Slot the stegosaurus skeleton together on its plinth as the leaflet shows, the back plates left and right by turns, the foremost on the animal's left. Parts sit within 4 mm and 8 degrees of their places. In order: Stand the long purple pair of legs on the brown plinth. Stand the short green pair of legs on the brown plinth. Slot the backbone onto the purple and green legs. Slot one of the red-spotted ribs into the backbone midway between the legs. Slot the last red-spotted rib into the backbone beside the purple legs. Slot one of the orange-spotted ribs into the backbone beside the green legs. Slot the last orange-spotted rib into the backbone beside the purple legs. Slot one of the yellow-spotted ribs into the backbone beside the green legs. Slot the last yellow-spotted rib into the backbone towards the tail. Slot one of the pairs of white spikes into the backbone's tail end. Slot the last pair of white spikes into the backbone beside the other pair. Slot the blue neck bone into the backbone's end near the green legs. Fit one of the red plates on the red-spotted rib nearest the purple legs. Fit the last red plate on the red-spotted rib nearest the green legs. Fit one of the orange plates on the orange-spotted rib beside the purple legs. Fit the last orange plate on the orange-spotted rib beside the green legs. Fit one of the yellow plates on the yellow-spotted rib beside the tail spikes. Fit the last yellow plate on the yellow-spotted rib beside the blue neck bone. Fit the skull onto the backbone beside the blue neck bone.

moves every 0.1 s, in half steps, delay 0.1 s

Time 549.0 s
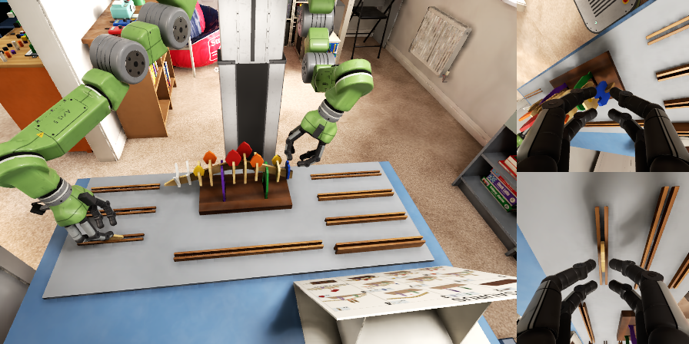C548 R407658339525597502489500599018t518483646i518517646m482516647r482483647e423576405 L533634387461592494585534460018t519517647i518483646m482484646r482516646e554605463

L509498500485534506500e504500495
L509498500484534504500e503496496
L508500503482534505500e504498498
L508502503482534505500
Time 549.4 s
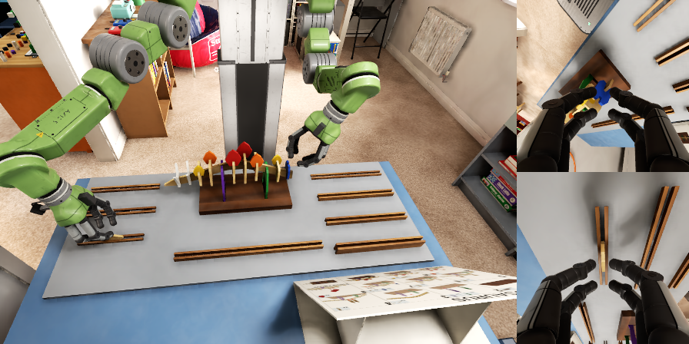C548 R407658339526597502489500599018t518483646i518517646m482516647r482483647e423575405 L534634387455589494569530434018t519517647i518483646m482484646r482516646e555606463

L508506503482532505500
L509508500482532505500
L507512501482532505500
L507516501480532506500
